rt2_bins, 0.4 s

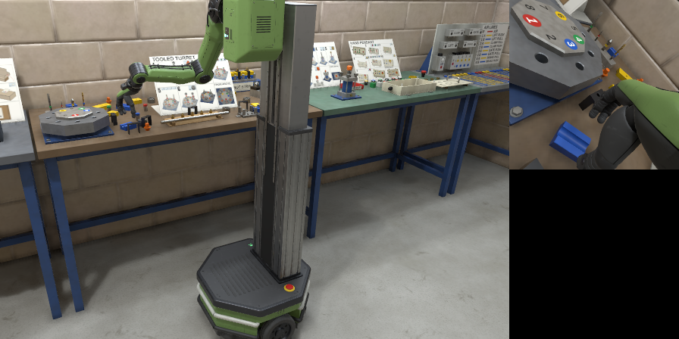R 414 -455 931, -9 -5 -99, 41 -91 1, 56, tips 14 11 125, 24 82 126, 6 82 125, -10 41 66. Base. Camera 772 1375 1472, -44 -80 -41, -88 47 3

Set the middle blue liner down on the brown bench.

0 129 128 127 130 128 128 106 128 128 128 128 128 128 128 128 128 128 128 128 128 128 128
